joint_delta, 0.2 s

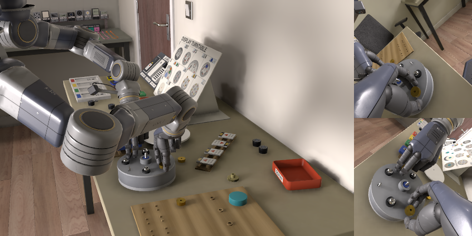R joints 35 69 -93 80 101 -61 -58, 468 -45 66, 0 0 -100, -9 100 0, 27, tips 15 26 124, 24 68 125, 6 68 125, -10 40 62, -22 40 56. L joints 49 72 -107 105 88 -47 -34, 383 59 65, 0 1 -100, -9 100 1, 28, tips 15 -25 125, 23 -69 126, 6 -68 125, -10 -40 61, -22 -40 56. Torso joints 588. Base. Camera 344 -1062 596, 15 92 -36, 99 -17 -2

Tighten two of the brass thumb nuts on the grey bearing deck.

R424509530390571369278501t500499500i500500500m500500500r500500502l500499500 L552420502577234475815500t500499500i500501499m500500500r500500502l501501503 T501 B500500500
